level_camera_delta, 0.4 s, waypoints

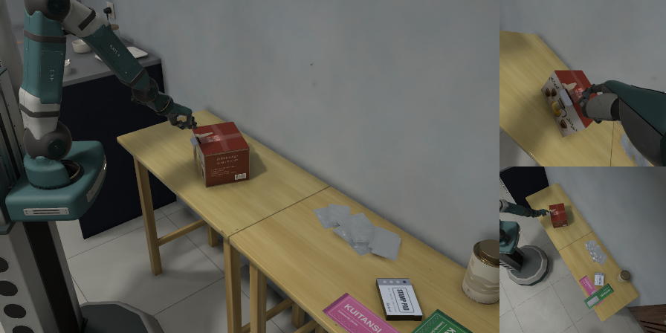R -225 728 1363, 4 100 3, 72 -5 69, 0, tips 33 79 94, 29 111 121, 5 41 65. Base. Camera 923, 0 53 85, 100 1 0

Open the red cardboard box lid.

R501545478500505500500t500499500i500500500m500500500 B500500500
